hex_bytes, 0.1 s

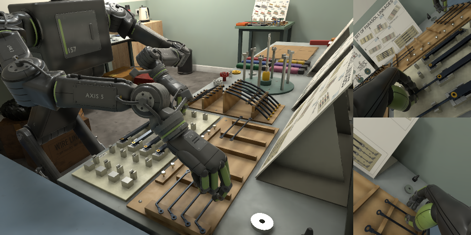R 48 374 433, 7 100 -4, 83 -8 -55, 17, tips 15 31 125, 24 63 126, 6 62 126, -10 40 66, -22 39 60. L -23 394 866, 7 100 -5, -83 8 55, 0, tips 15 -38 124, 23 -53 126, 7 -53 125, -10 -42 56, -22 -41 51. Base. Camera 420, -2 43 90, 100 6 0

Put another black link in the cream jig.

800800800800800800D2E800800800800800800800800800800800800800800800800800800800800800F6380681F8008007DD8018047DE7FF800800800800800800800800800
